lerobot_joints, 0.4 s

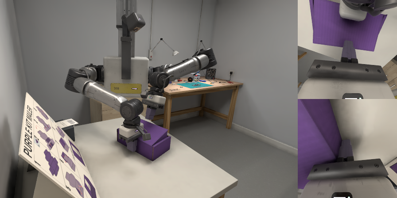R joints 95 2 -108 63 -77 76 -166, 606 39 24, 0 1 -100, 70 -72 -1, 0. L joints 119 36 -119 110 101 -55 23, 526 119 130, 22 -23 -95, -72 -70 0, 0. Torso joints 398. Base. Camera 1260 34 437, -95 10 -29, 9 99 4
{"right_j1.pos": 94.7, "right_j2.pos": 2.1, "right_j3.pos": -108.1, "right_j4.pos": 63.2, "right_j5.pos": -76.9, "right_j6.pos": 76.0, "right_j7.pos": -165.6, "right_grip.pos": 0, "left_j1.pos": 118.6, "left_j2.pos": 35.6, "left_j3.pos": -119.5, "left_j4.pos": 109.9, "left_j5.pos": 101.1, "left_j6.pos": -54.7, "left_j7.pos": 22.8, "left_grip.pos": 0, "t1.pos": 398.0, "forward.pos": 0.0, "left.pos": 0.0, "turn_left.pos": 0.0}

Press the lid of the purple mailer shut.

{"right_j1.pos": 98.5, "right_j2.pos": 4.8, "right_j3.pos": -107.0, "right_j4.pos": 66.6, "right_j5.pos": -75.7, "right_j6.pos": 78.7, "right_j7.pos": -161.2, "right_grip.pos": 0, "left_j1.pos": 115.2, "left_j2.pos": 31.1, "left_j3.pos": -120.8, "left_j4.pos": 105.3, "left_j5.pos": 102.4, "left_j6.pos": -56.7, "left_j7.pos": 21.6, "left_grip.pos": 0, "t1.pos": 397.5, "forward.pos": -0.1, "left.pos": 0.1, "turn_left.pos": 0.0}
